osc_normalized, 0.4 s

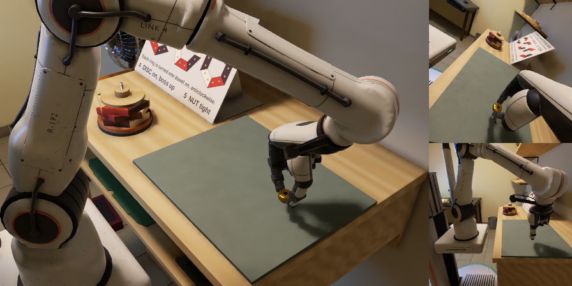R 471 -153 76, 0 0 -100, 22 98 0, 10, tips 22 43 176, 22 87 178, 9 62 91, -14 58 81, -31 58 73. Base. Camera -53 -600 661, 50 65 -57, 80 -60 2

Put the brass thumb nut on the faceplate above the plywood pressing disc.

[-0.094, 0.546, 0.142, 0.000, -0.001, 0.296, 1.00, 0.000, 0.000, 0.000, 0.000, 0.000, 0.000, 0.001, 0.014, -0.007, 0.002, 0.012, -0.007, -0.004, 0.007, -0.005, 0.000, 0.000, 0.000]
